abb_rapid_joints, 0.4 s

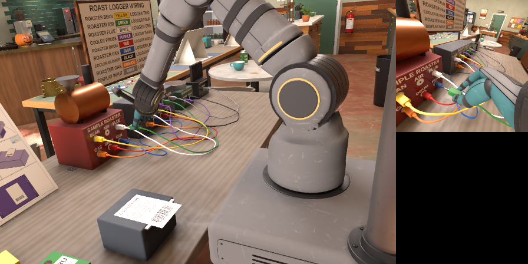R joints 10 38 -5 105 73 -24 3, 579 -195 123, 59 4 -81, 9 -100 1, 3, tips 13 27 105, 13 48 106, 5 38 53. Torso joints 584. Base. Camera 0 523 448, 43 -82 -37, -90 -43 -8
MoveAbsJ [10.2,37.5,-4.8,105.2,73.0,-23.7,3.0], vmax, fine, tool0;
g_MoveTo 3.4;
Set_thumb [12.7,27.2,104.5];
Set_index [13.2,48.4,105.5];
Set_middle [5.5,38.1,53.0];
Set_torso [583.7];
Set_base [0.0,0.0,0.0];

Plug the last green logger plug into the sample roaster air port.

MoveAbsJ [8.2,50.9,-2.3,84.4,99.1,-30.4,-18.3], vmax, fine, tool0;
g_MoveTo 0.0;
Set_thumb [13.8,40.6,99.8];
Set_index [15.6,33.9,99.7];
Set_middle [5.5,37.6,53.2];
Set_base [0.2,0.0,0.0];
